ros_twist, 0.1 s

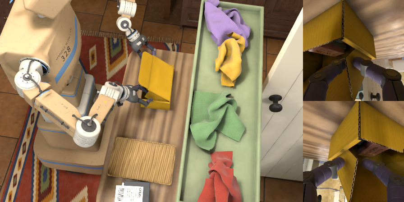R 464 -95 97, 64 38 -67, -51 86 0, 26, tips 0 -22 145, 0 21 147. L 462 100 98, 65 -36 -67, 48 88 0, 0, tips 0 7 145, 0 -8 147. Base. Camera 584 -960 1646, -6 48 -88, 99 14 1

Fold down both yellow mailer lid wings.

right_twist: {linear: {x: -0.015, y: 0.000, z: 0.007}, angular: {x: 0.00, y: 0.00, z: 0.00}}
right_gripper: {position: 0.027}
right_thumb: {thumb_x: 0.000, thumb_y: 0.014, thumb_z: 0.002}
right_index: {index_x: 0.000, index_y: 0.000, index_z: 0.000}
left_twist: {linear: {x: 0.000, y: 0.000, z: 0.000}, angular: {x: 0.00, y: 0.00, z: 0.00}}
left_gripper: {position: 0.000}
left_thumb: {thumb_x: 0.000, thumb_y: 0.000, thumb_z: 0.000}
left_index: {index_x: 0.000, index_y: 0.000, index_z: 0.000}
cmd_vel: {linear: {x: 0.000, y: 0.000}, angular: {z: 0.00}}
